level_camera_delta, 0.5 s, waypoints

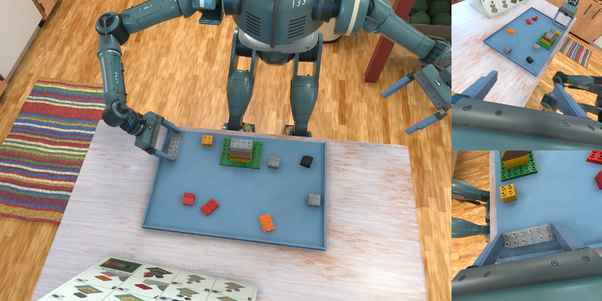R -227 951 568, 66 75 -7, -12 1 -99, 95. L 400 758 531, -74 64 -20, -27 -1 96, 110. Base. Camera 1735, -5 87 49, 100 6 0

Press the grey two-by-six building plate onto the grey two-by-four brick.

R503488500500502500490
